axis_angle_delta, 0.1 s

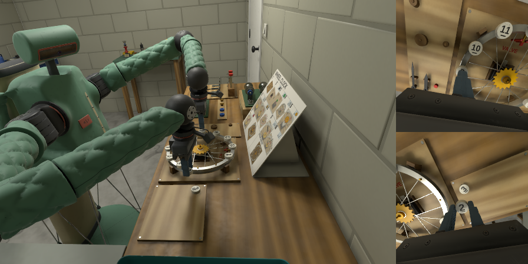R 645 -326 81, -1 0 -100, -12 -99 0, 29. L 665 -23 79, 0 0 -100, 2 -100 0, 0. Base. Camera 780 -946 559, -13 87 -48, 99 10 -8

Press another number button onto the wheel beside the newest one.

right position: 4.3 3.5 0.0; rotation: 0.00 -0.07 1.00 6.5; gripper: 0.0
left position: 0.0 0.0 0.0
